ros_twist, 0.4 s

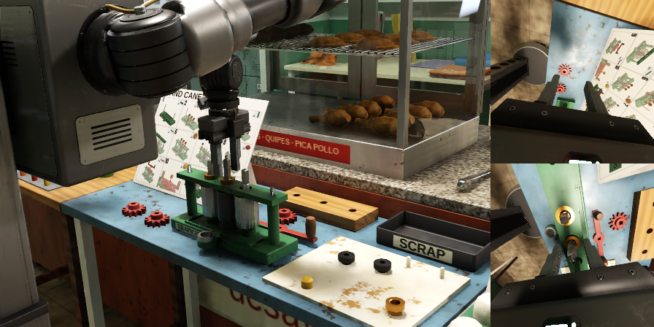R 417 -44 171, 0 0 -100, 100 -2 0, 42. L 408 337 241, -1 0 -100, 100 -3 -1, 48. Base. Camera -442 -908 557, 69 65 -30, 67 -74 -5

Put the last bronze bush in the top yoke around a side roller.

right_twist: {linear: {x: -0.017, y: -0.116, z: 0.076}, angular: {x: 0.00, y: -0.01, z: -0.02}}
right_gripper: {position: 0.050}
left_twist: {linear: {x: 0.000, y: 0.000, z: 0.000}, angular: {x: 0.00, y: 0.00, z: 0.00}}
left_gripper: {position: 0.048}
cmd_vel: {linear: {x: 0.000, y: 0.000}, angular: {z: 0.000}}
